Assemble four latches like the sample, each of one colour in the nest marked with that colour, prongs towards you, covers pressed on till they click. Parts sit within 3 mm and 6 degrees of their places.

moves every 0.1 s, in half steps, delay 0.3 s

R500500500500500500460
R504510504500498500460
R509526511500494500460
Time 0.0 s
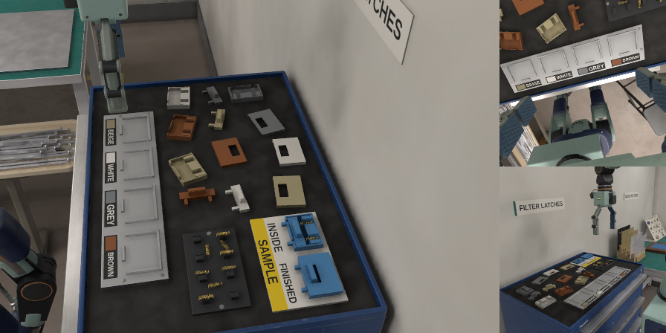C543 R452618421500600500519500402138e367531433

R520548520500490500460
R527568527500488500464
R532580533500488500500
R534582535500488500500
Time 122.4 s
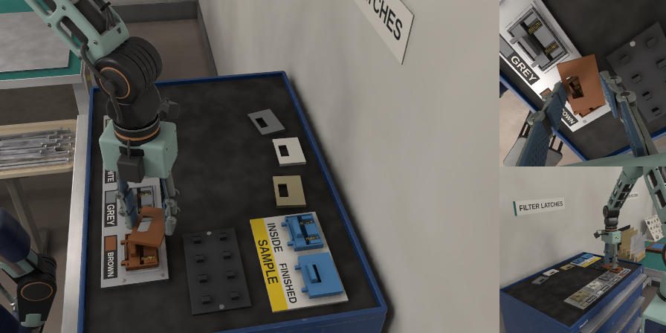C543 R463667397500600500599500487051e400542422

R492504485500476500500
R495502492500488500500
hold
hold
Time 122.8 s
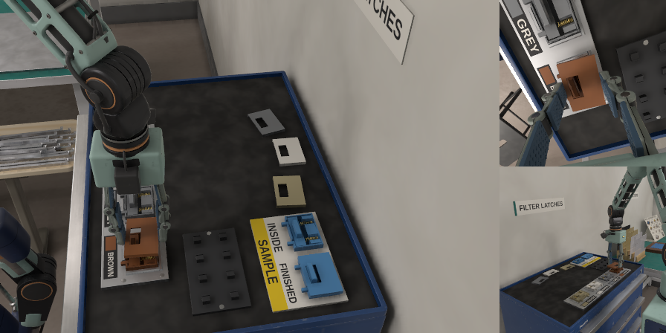C543 R460667391500600500599500513051e398542419

hold
R500512500
R500520500
R500520500
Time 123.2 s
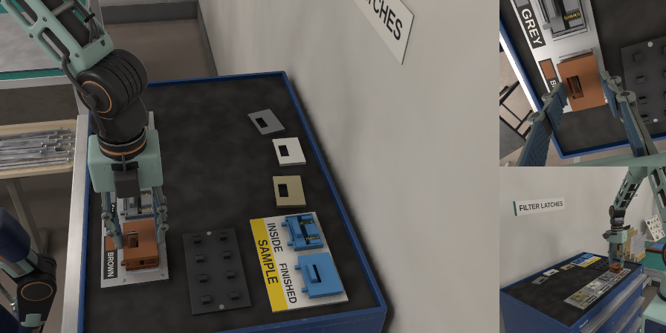C543 R459668391500600500598500518051e398542418

R500514500
R500510500
R500508500
R500506500
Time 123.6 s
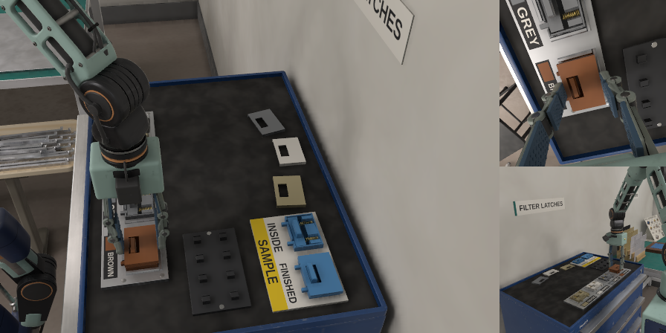C543 R459671390500600500598500518051e400543417

R500504500500500500509
hold
hold
hold
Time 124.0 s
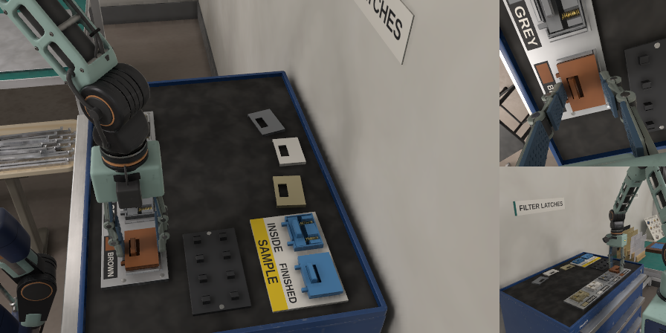C543 R459673390500600500598500518051e401543417

hold
hold
R500482500
R502466500500500500460
R508472501500500500460
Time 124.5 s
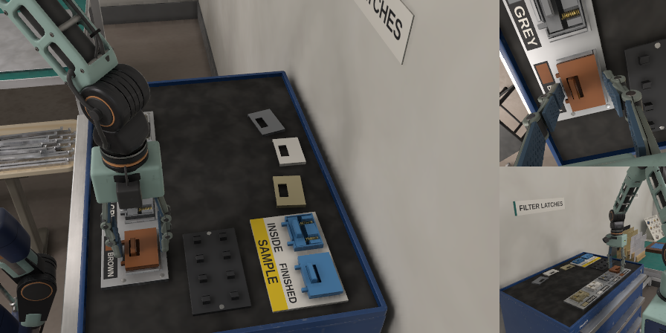C543 R459673390500600500598500518061e401543417

R512490503500500500460
R510502503500500500460
R504502502500500500460
hold
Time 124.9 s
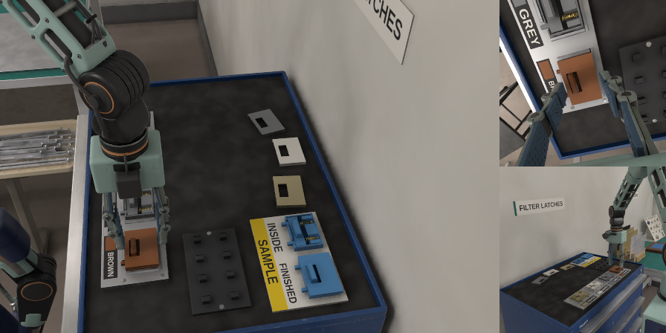C543 R460668391500600500598500518047e399542418

R500502500
hold
R500504500
R500506500
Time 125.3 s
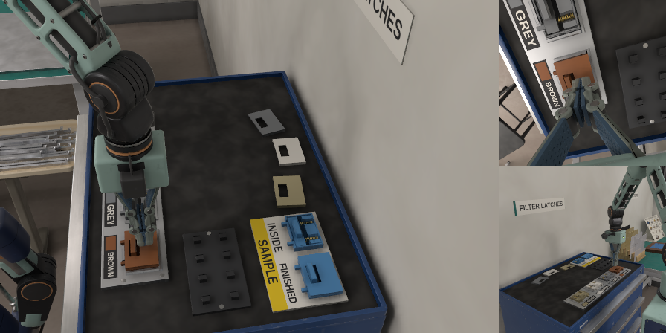C543 R461668391500600500598500518000e399543418

R500510500
R500512500
R500512500
R500512500
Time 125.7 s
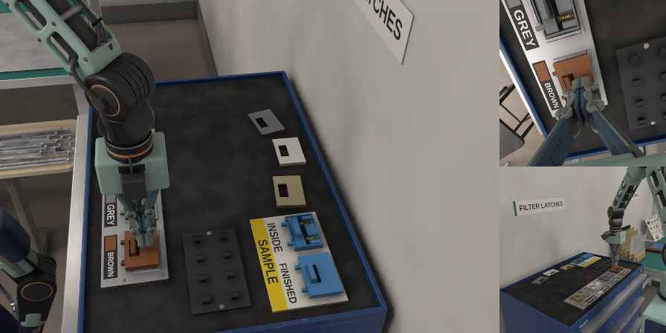C543 R461669391500600500598500518000e400543418

R500514500
R500518500
R500522500
R500530500
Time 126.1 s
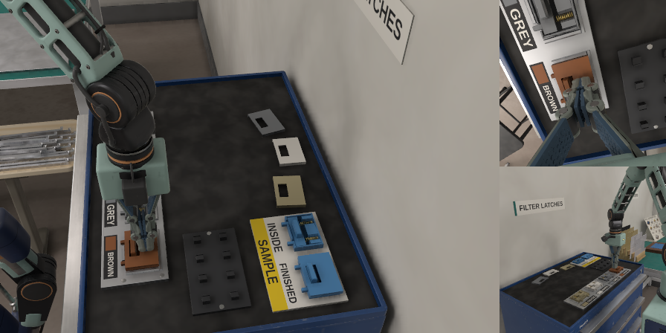C543 R461672391500600500598500518000e401544417

R498534500
R500536500
R500534500
R498520500
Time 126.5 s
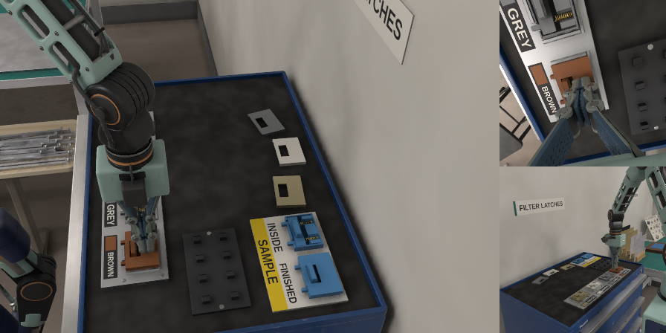C543 R461673391501600500598499518000e402544417

R498506500e503500510
R498504500e503500508
R498504500
hold
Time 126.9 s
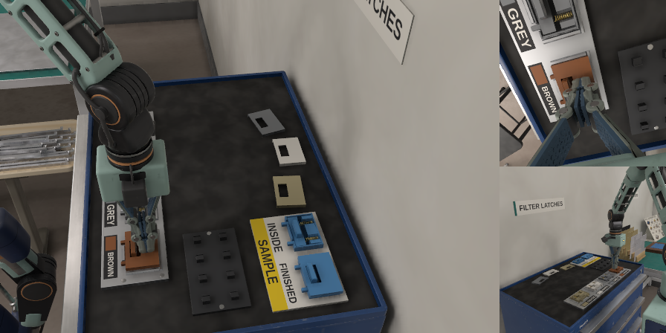C543 R462673391501600500598499518000e402544417

hold
R500490500
R500476502500502502540
R510470517500510500540
R522478538500522500540
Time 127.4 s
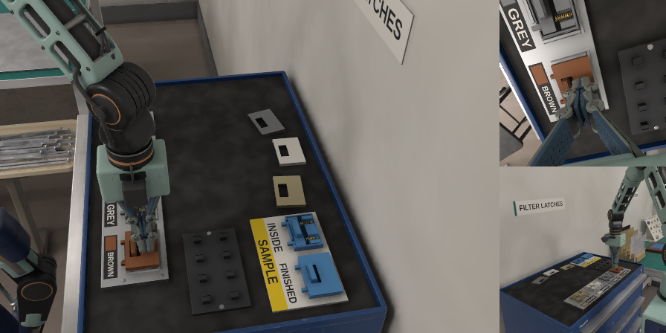C543 R462673391500600500598500518000e402544418

R537490564500530500540
R549498583500536500540
R554502593500538500540
R555502597500538500540
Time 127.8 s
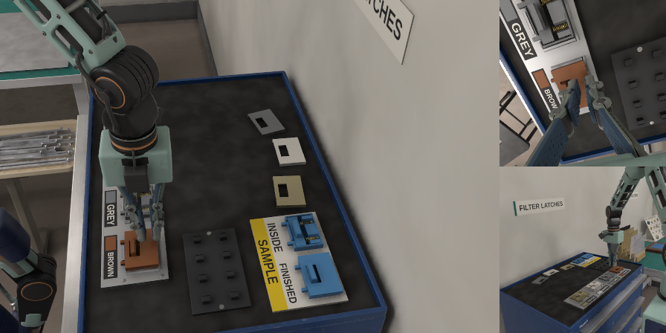C543 R463668395500600500599500510016e401543420

R552504595500538500528
R552504593500538500500
R554504593500538500500
R554502593500538500500
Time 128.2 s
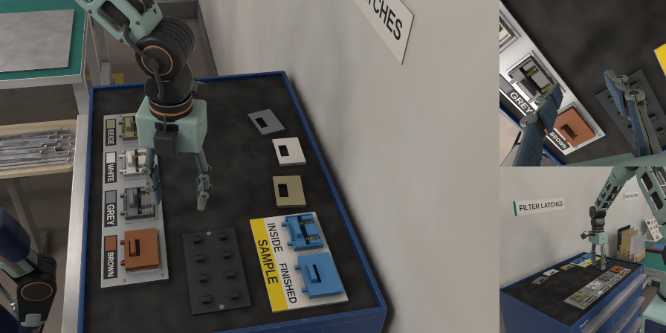C543 R475667414500600500598500482073e406545429

R552504595502538500500
R552504595502540498500
R554506593500538498500
R554508595500538498500
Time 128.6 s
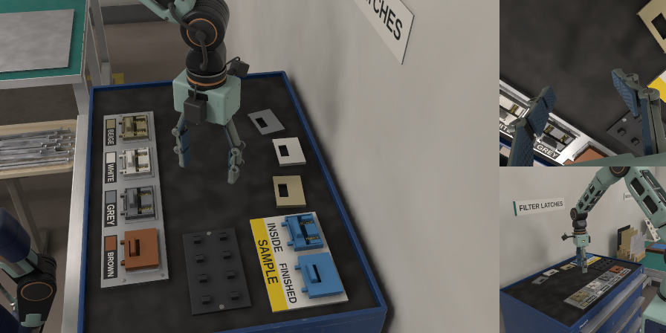C543 R486668434499600499589501455086e414550439

R554510595500538500500
R552508593502538500500
R552508591502538498500
R547508583500536498500
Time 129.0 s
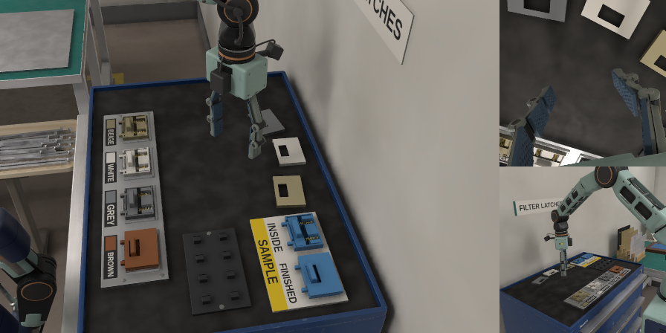C543 R498669455499600500573500431086e421559450

R537508566500532498500
R525508546500524498500
R515504523502514498500
R505502508
